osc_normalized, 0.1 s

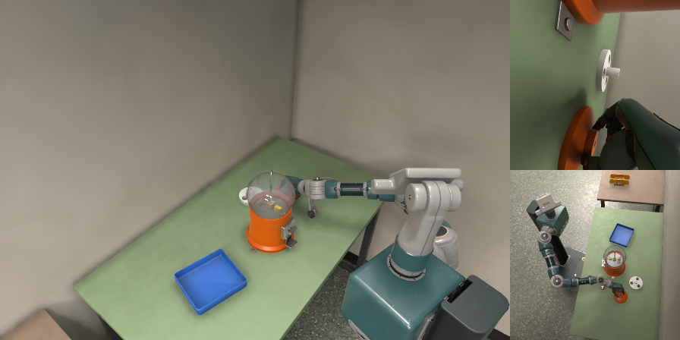R 729 -260 879, 62 -53 -59, 65 76 0, 21, tips 15 22 124, 15 71 126, 6 45 63, -10 43 56, -22 41 51. Base. Camera -162 555 1910, 64 -46 -61, -59 -81 -1

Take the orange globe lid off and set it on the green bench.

[-0.001, 0.002, 0.000, 0.001, 0.001, -0.014, 0.54, 0.000, 0.000, 0.000, 0.000, 0.000, 0.000, 0.000, 0.000, 0.000, 0.000, 0.000, 0.000, 0.000, 0.000, 0.000, 0.000, 0.000, 0.000]
